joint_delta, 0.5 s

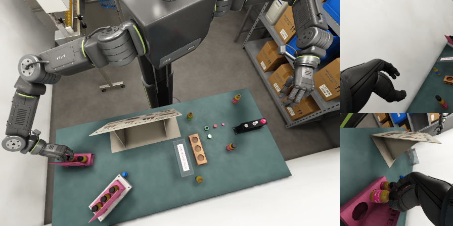R joints 111 126 -133 63 136 -72 -150, 136 -648 107, 38 -19 -91, 43 90 -1, 18, tips 12 23 104, 20 54 106, 6 53 104, -8 35 49, -18 34 45. L joints 93 77 -94 120 105 -26 -14, 493 187 367, 25 -37 -89, -61 66 -44, 37, tips 13 -15 104, 20 -64 105, 5 -65 105, -8 -33 55, -18 -33 50. Torso joints 927. Base. Camera 476 -282 853, -32 20 -93, 56 83 -1

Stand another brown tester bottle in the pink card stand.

R520502479490503514511485t502506499i499496499m500498499r500500500l500500500 L500500500500500500500501t500500500m500500500r500500500l500500500 B500500500
